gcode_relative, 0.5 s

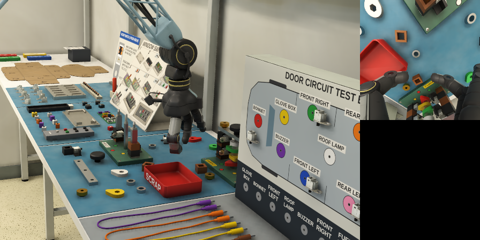R 740 -93 69, 10 1 -100, 76 65 8, 49, tips 0 -37 158, 30 125 157, 0 35 160, -30 124 157. Base. Camera -37 -1268 564, 52 80 -28, 84 -54 4

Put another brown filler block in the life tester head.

G91 G1 X26.7 Y-33.7 Z-24.8 A2.0 B1.9 C14.5 S48.8
